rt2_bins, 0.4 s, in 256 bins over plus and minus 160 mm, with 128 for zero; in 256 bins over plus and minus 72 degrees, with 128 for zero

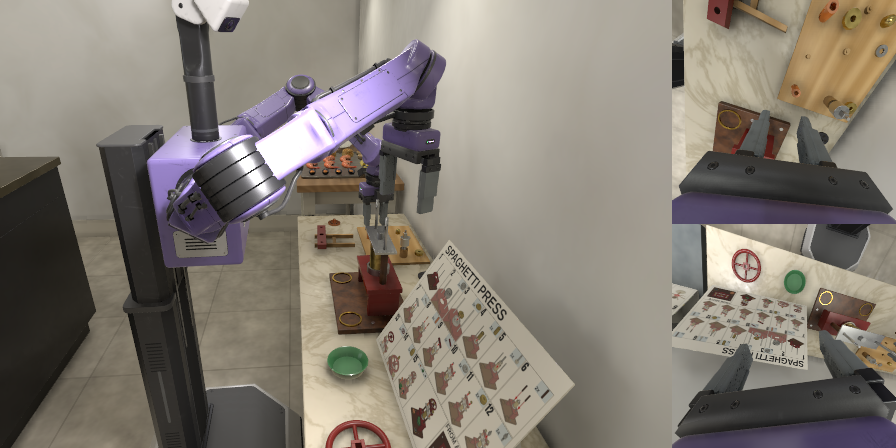R 439 -311 412, 0 0 -100, -41 91 0, 94. L 495 162 150, 0 0 -100, 99 14 0, 40. Base. Camera 229 -991 673, 12 90 -41, 99 -12 1

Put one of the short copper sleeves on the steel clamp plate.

0 128 128 128 128 128 128 0 135 135 92 128 128 128 147 128 128 128
